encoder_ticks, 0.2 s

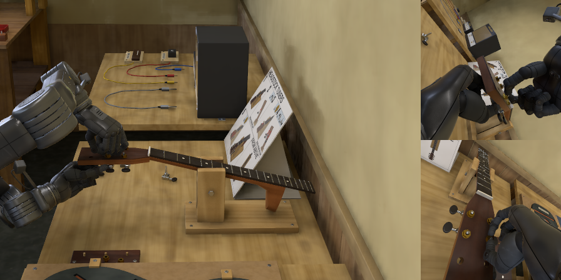R joints 131 10 -99 97 86 -99 113, 496 1 196, 0 1 -100, 86 -51 0, 0, tips 16 35 107, 21 57 108, 7 44 66, -10 42 59, -21 41 53. L joints 43 3 -70 114 107 100 -22, 484 6 173, 93 -24 28, -25 -97 1, 5, tips 15 -33 124, 16 -60 125, 7 -45 63, -11 -43 56, -22 -42 51. Torso joints 176. Base. Camera 295 -1468 865, 28 88 -39, 96 -30 2
3541,2158,924,3147,3029,927,3331,0,16,35,107,21,57,108,7,44,66,-10,42,59,-21,41,53,2542,2084,1255,3347,3262,3189,1794,5,15,-33,124,16,-60,125,7,-45,63,-11,-43,56,-22,-42,51,176,0,0,2048

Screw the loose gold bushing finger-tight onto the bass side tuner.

3541,2153,919,3141,3034,920,3342,0,18,39,105,23,53,107,7,44,66,-10,42,58,-22,41,54,2542,2084,1258,3349,3262,3189,1791,0,21,-51,118,19,-43,118,7,-45,63,-10,-43,56,-21,-42,51,176,0,0,2048
